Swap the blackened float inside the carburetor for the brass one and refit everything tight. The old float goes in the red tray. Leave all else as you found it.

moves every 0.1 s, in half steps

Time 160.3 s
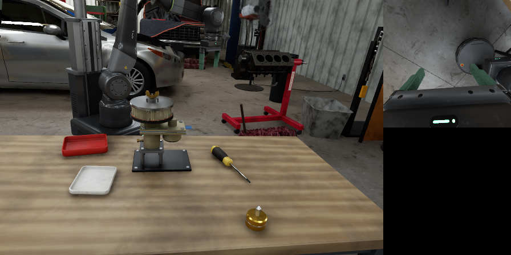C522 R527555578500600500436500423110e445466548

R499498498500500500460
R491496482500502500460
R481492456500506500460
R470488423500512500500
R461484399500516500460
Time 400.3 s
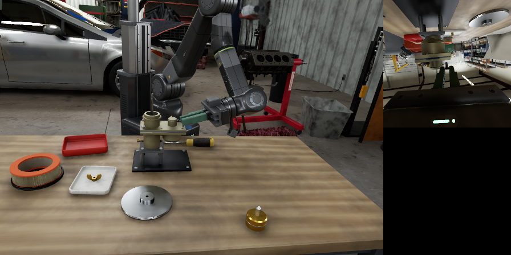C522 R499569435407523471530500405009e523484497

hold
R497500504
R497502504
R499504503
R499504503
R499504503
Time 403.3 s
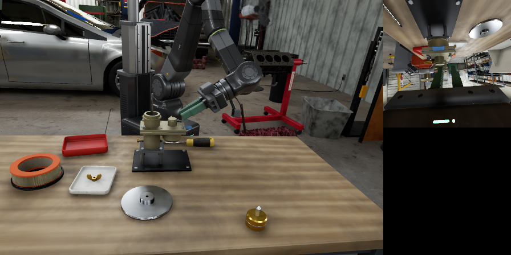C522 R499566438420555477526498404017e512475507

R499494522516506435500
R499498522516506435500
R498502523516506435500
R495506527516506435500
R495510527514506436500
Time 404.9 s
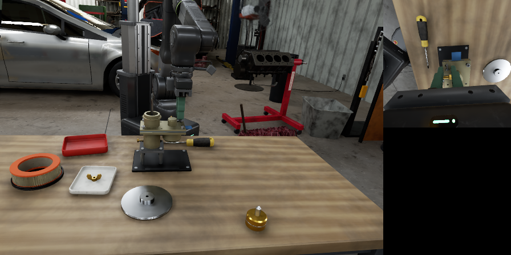C522 R498573448500600500516500401017e487465526

R501520502
R499510503
hold
hold
R500498500500500500482
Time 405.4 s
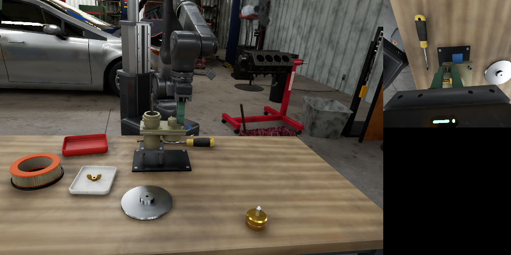C522 R498575448500600500516500401017e488465524

hold
R501500502
R501500502
hold
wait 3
R504496500500524500500
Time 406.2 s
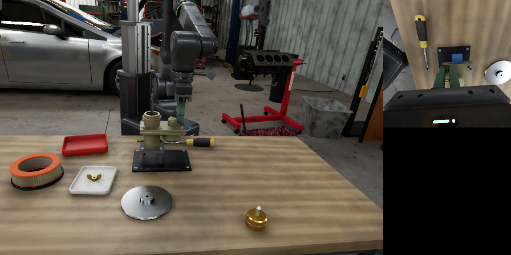C522 R498575448500600501516500401009e488465524

R510494498500550500500
R512494497500564500500
R510498498500570500500
R505500497500572500500
R504500498500574500500
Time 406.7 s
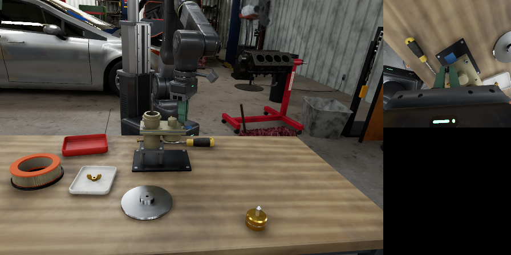C522 R500575447500600500466500406009e488465523

R502500499500574500500
R500500500500572500500
R499498498500572500500
R499500498500572500500
R500502500500560500500
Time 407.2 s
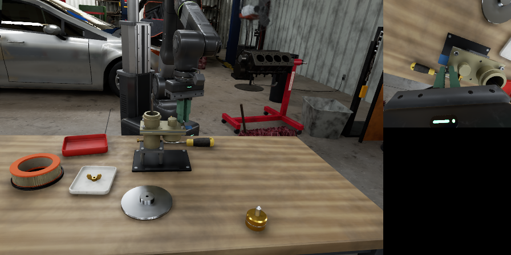C522 R500575446500600500411501454009e489466523

R501504502500544500510
R501502502500524500507
hold
R500500500500502500500
hold
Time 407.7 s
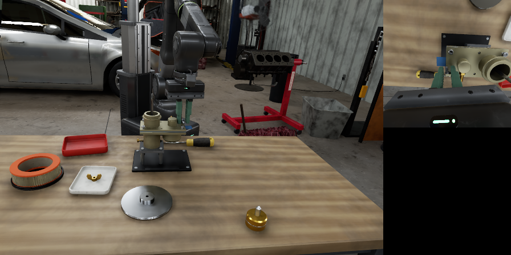C522 R500575446500600500403501474016e489466522

hold
R499498503
R497498508
R497500512
R496500515
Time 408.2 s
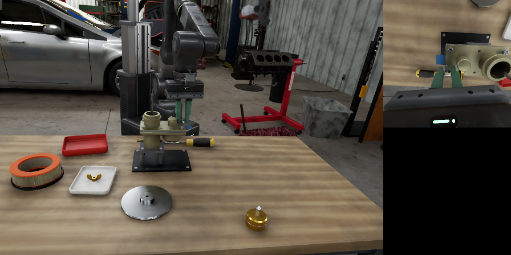C522 R500576448500600500403501474016e488465523

R498498514
R498498510
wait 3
R501498502500500500483
hold
hold
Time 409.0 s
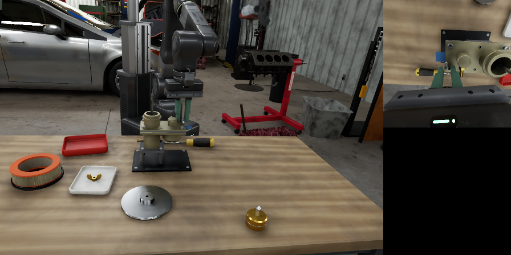C522 R500575449501600500403501474016e488465525

hold
hold
hold
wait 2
R498478501505488511500
R496456502510478522500
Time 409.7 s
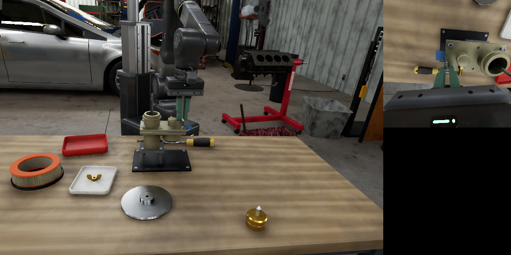C522 R499572449495600503405496468009e488465525

R496460502517468532500
R495474503521460539500
R496482502524458542500
R496484502523458544500
R498484501522458543500
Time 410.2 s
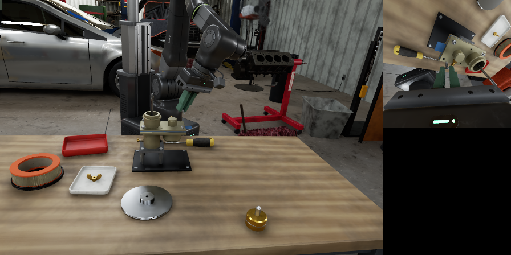C522 R498566449461591513425477438009e496467518

R498486501522456543500
R496488502522456543500
R496492500522458543500
R496496500522458543500
R497500499522458543500
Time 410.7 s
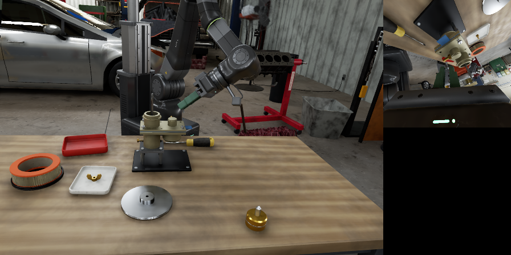C522 R498564449422563505472473408009e507472511

R498502501522458543500
R497504499524458542500
R497506499523458540500
R499508498521458539500
R500508500517466532500
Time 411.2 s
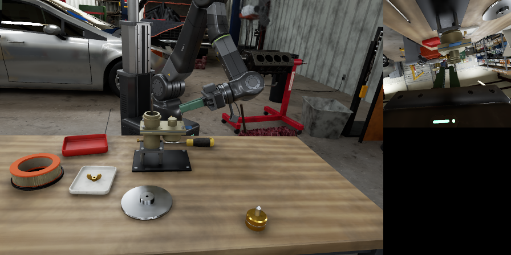C522 R498565448407531481517491402009e518477507

R498512501514476524500
R498518501509482518500
R500520500506486513500
R501512502
hold
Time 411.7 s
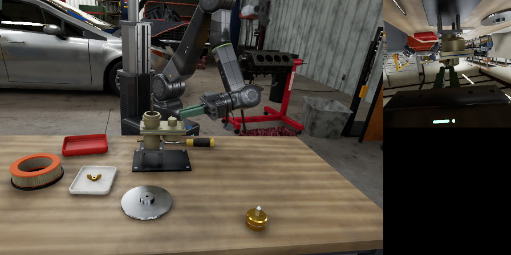C522 R498569448407521471530500405009e523480504

hold
R498500501
hold
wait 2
R496502502
R495506503
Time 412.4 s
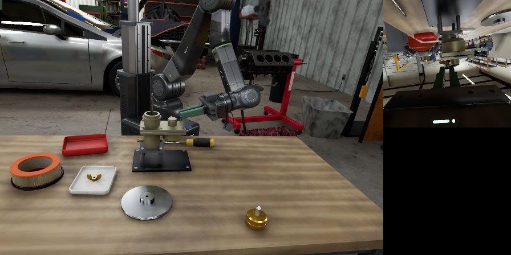C522 R497570448407522471530500404009e523480504

R496506502
R499506503
hold
R499502503
R498502501
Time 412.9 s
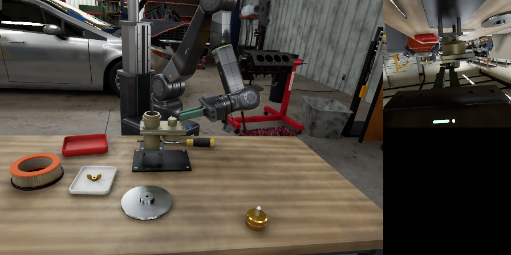C522 R497571448407522471530500404009e524481503

R498502501
R498502501
R499504503
R499506503
hold
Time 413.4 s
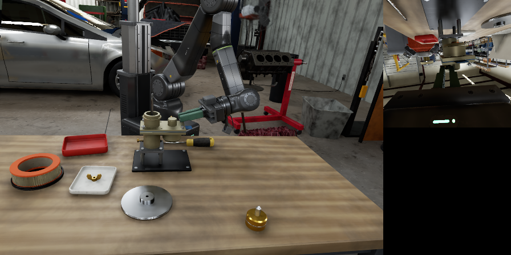C522 R497572448407522471530500404010e525482503

R498502501
hold
hold
hold
R497498504501500502510
R497498504501500502508
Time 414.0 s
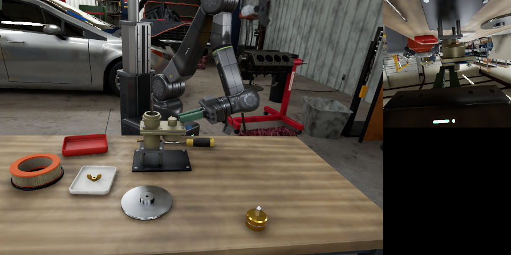C522 R497573448407522471530500405009e525482502

hold
R497498504500500500500
hold
hold
R501490502
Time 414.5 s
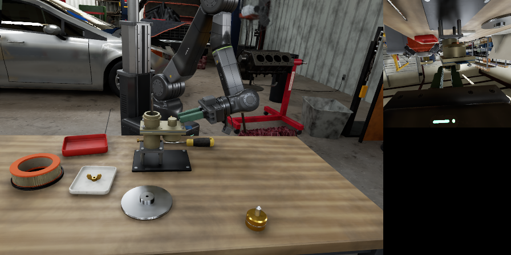C522 R497573448407521471530500405017e525482502

R502472504501500497500
R511468515502502486500
R528478531507506463500
R543492544509508445500
R550502554513510434500
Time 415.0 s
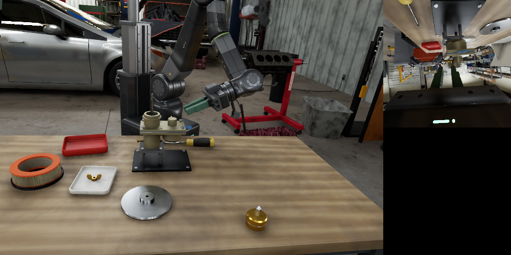C522 R503568454414544475527498404017e515473515

R553510557514510431534
R555512556513512430500
R552518553514512427500
R546524547514510427500
R538540539514510431500
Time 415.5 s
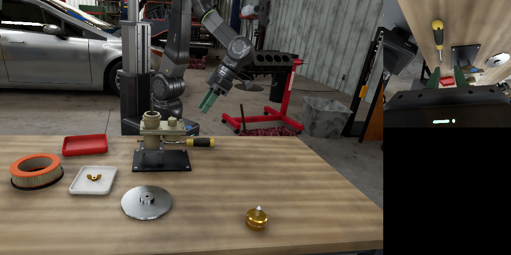C522 R516571467452587489516496401032e496465531

R531560532513510434500
R521568521512508446500
R509558509508506461500
R501538502504504476500
R498516501
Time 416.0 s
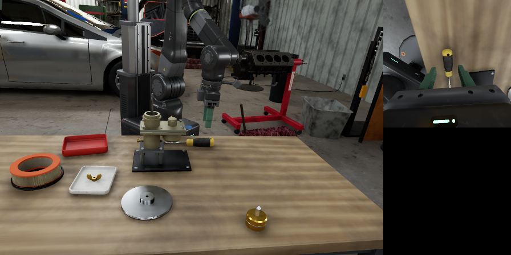C522 R522587472499600500508500400051e491464532

hold
hold
R500500500
hold
R500502500
hold
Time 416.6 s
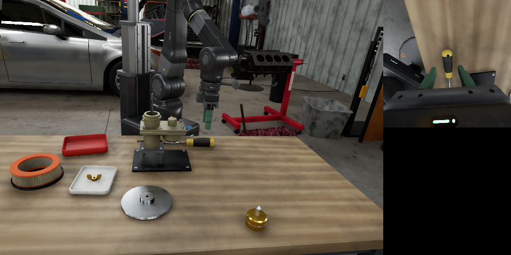C522 R522587472500600500508500400051e491464532

hold
hold
R500524500
R499552498502502499500
R501572497
R501576497500502500500
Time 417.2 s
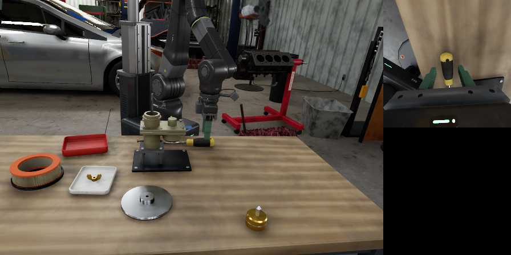C522 R522599472500600501507501400051e498466524

R500564500
R498546501
R499524503
hold
hold
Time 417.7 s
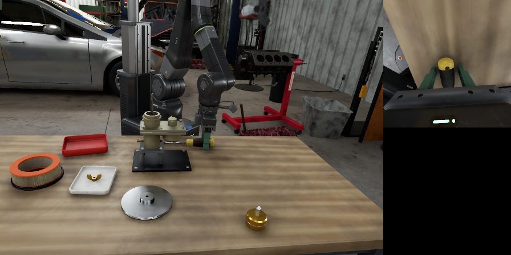C522 R522608472500600500506501400051e505470516

R498498501500500500495
hold
R500500500
hold
R501500502500500500495
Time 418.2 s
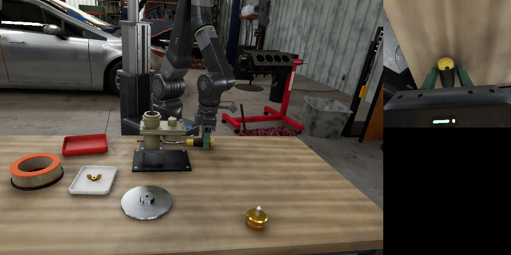C522 R522608472500600501506501400042e505470516

hold
R498498501500500500495
hold
R500500500500500500495
R501500502
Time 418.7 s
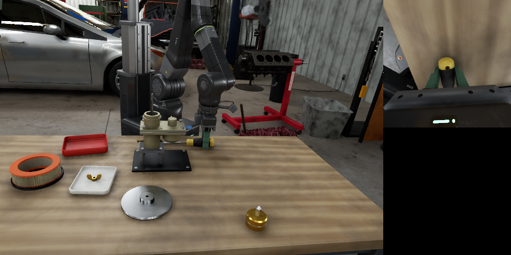C522 R522607472500600501506501400033e505470516

R501500502500500500495
hold
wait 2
R498474501499500489490
R496446502501500478500
R489418501504500461500
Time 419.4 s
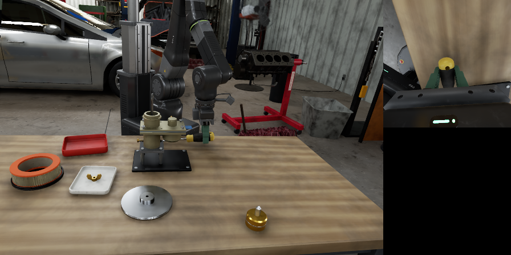C522 R521600472511599501506500400032e499467521

R483402501506500446500
R473398499504500438500
R466404498505500436500
R458416495505500436500
R449428495504500438500
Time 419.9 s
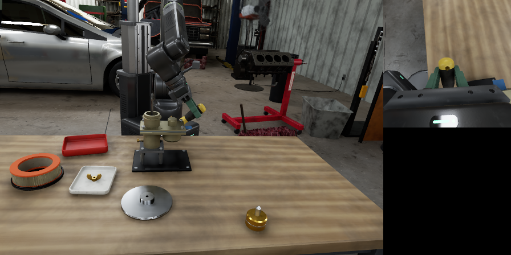C522 R512575471563577504506500400032e482464535

R438438494506498438500
R429446494506498433500
R417456493505500431500
R409466494504500429500
R410476496506500433500
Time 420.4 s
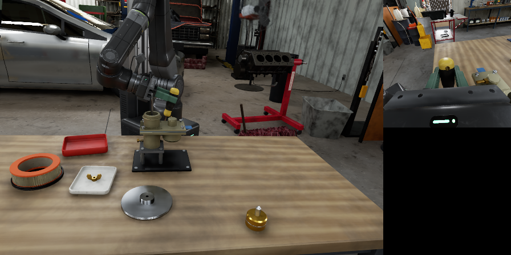C522 R491563469596527506506499400032e468468514

R416486495505498440500
R437498499504498456500
R467512500503500474500
R490514502503500488500
R499508503
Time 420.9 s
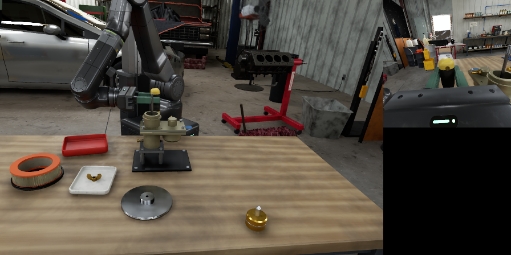C522 R480564469600498506506500400032e450480496

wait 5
R503498501
hold
hold
R503500501501500502507
R508508503500500504500
R511518504499500507500
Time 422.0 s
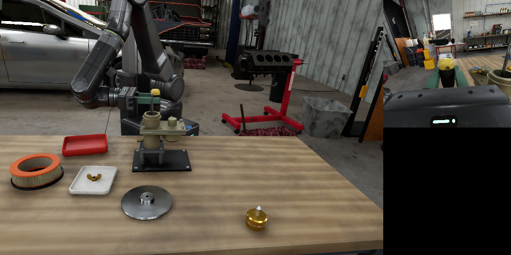C522 R480564469600500507507500400032e450480495

R508518503498500510500
R504518500498500519500
R502518499498500534500
R500516500496500548507
R496514500495500555500
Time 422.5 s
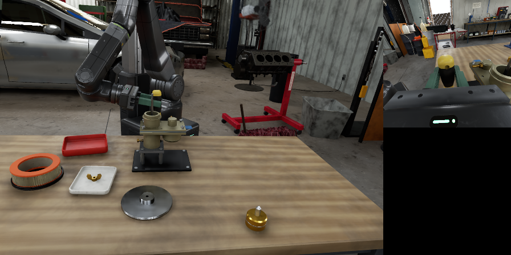C522 R481568469597521507507500400033e456475502

R488510499495500555500
R484508499495500555500
R484508499494500554500
R484508499496500553507
R484508499497500555500
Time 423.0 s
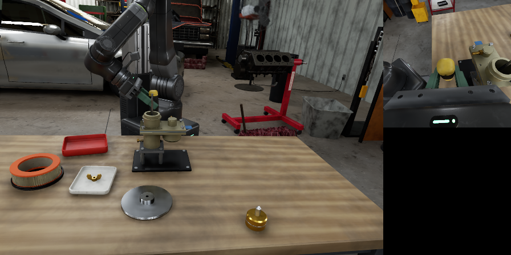C522 R477570469575566506507500400032e470466521

R482508500495500555500
R483506501495500555500
R485506501496500553500
R489504501495500551500
R491502500496500544500
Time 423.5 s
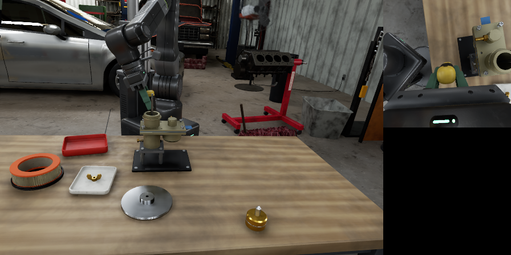C522 R472572469536593503507501400031e479463538

R496502500497500535500
R498502501498500519500
hold
R500502500
hold
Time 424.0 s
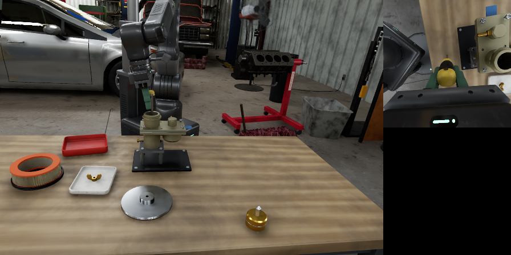C522 R471572469521598502507500400032e480463542

R500502500501502502500
R500502500501502506500
R500500500499500512500
hold
hold
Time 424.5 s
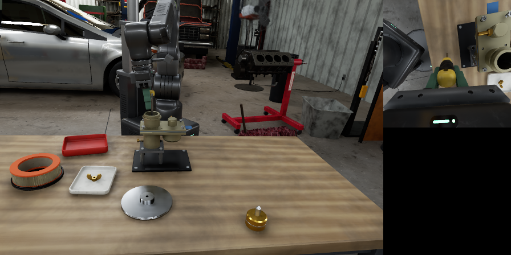C522 R471572468515599502507501400032e481463543

hold
R504476500497490504490
R511448499496476506500
R522420496494456512500
R534404488494438516500
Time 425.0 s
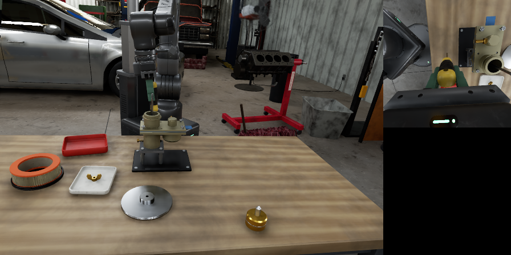C522 R472564468512599501519499402031e480463550

R545398479494428516500
R550400470495424513500
R553404457497422508500
R556408449499420503500
R559416443502422499500
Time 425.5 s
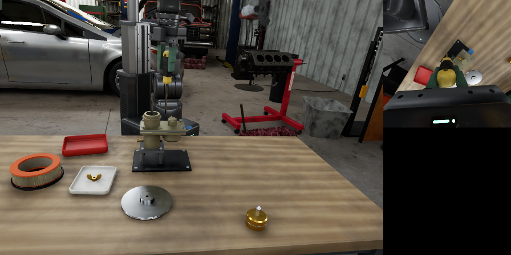C522 R485538460499600500577501436031e479463550

R559426441502426499500
R553446448499434498500
R543472460499442498500
R526516479499450498500
R512554492500460500500
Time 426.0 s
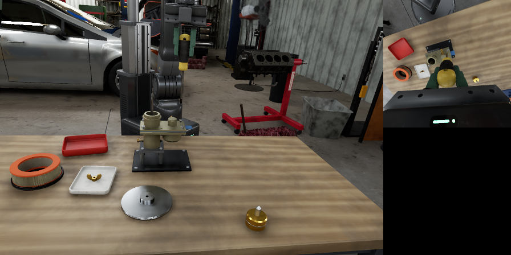C522 R498524447499600500600501494031e483463538

R503562501500478500500
R501548502
R499524503
hold
R501500502
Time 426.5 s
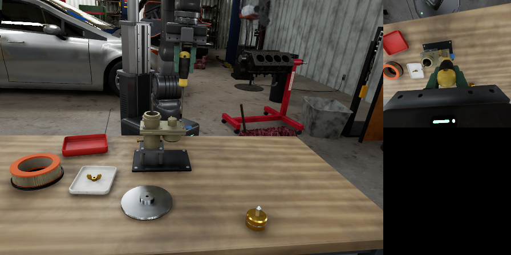C522 R499536447499600500600501508031e483463537

hold
hold
R499502503
R500506504
R502510504
R501512502500508500500
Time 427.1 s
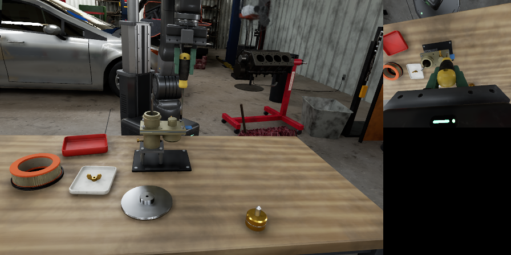C522 R499537447500600500600500508031e483463537

R496508502500548500500
R495504503499592498500
R495504503500614500500
R495504504500620500500
R497504504500620500500
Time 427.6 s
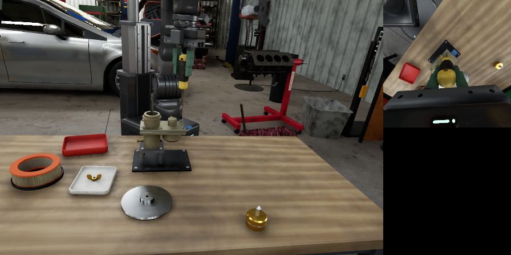C522 R498538447500600500576500435031e483463537

R498504505500620500500
R499504507500620500500
R499504507500618500500
R501504506500618500500
R503504505502620499500
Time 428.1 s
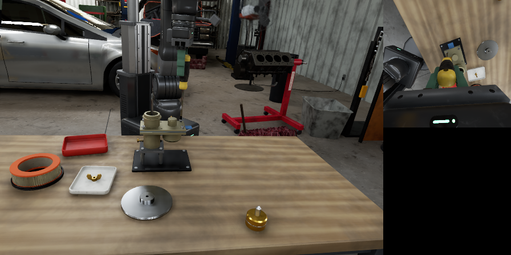C522 R497538449500600500477500403031e482463539

R503504507502620499500
R505504506500620500500
R507504506500620500500
R506504504502614499500
R504504503502586499500
